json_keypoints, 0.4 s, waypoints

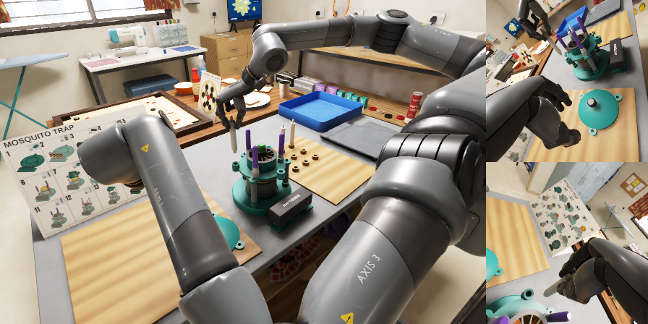R 565 195 268, 6 -2 -100, 80 60 3, 9, tips 17 32 124, 24 56 126, 6 58 124, -14 42 56. L 420 448 204, 0 0 -100, -64 77 0, 45, tips 17 -16 124, 26 -78 125, 6 -78 124, -15 -78 121. Base. Camera -22 574 598, 68 -48 -55, -60 -80 -4
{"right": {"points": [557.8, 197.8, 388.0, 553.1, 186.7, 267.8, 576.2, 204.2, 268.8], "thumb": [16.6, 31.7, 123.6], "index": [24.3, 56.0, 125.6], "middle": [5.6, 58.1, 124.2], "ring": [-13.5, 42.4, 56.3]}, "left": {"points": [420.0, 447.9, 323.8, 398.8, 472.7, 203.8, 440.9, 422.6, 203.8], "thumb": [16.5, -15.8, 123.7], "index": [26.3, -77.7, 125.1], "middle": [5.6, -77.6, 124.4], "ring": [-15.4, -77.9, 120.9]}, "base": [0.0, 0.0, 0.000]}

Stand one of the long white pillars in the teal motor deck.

{"right": {"points": [534.6, 210.1, 378.4, 533.8, 201.2, 258.3, 549.3, 213.8, 259.0], "thumb": [18.4, 44.1, 120.0], "index": [23.3, 48.6, 122.1], "middle": [5.6, 53.8, 122.2], "ring": [-13.4, 42.4, 56.2]}, "left": {"points": [420.0, 447.9, 323.8, 398.8, 472.6, 203.8, 440.9, 422.5, 203.9], "thumb": [16.5, -15.4, 123.7], "index": [26.4, -77.8, 125.1], "middle": [5.6, -77.7, 124.3], "ring": [-15.1, -77.8, 120.8]}}
